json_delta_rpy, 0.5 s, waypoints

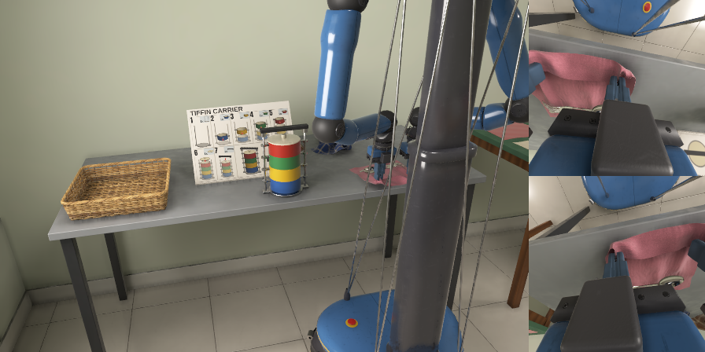R 220 -126 34, 8 -1 -100, 2 100 0, 2. L 222 7 34, 8 1 -100, 1 100 1, 2. Base. Camera -1108 702 715, 89 -17 -42, -21 -98 -4

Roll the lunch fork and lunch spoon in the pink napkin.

{"right": {"position": {"x": -1.2, "y": -13.5, "z": -4.6}, "rotation": {"roll": 0.2, "pitch": 0.9, "yaw": 0.0}, "grip": 0.43}, "left": {"position": {"x": -0.4, "y": 13.1, "z": -3.7}, "rotation": {"roll": -0.1, "pitch": 0.5, "yaw": 0.0}, "grip": 0.43}, "base": {"forward": 0.0, "left": 0.1, "turn_left": 0.0}}
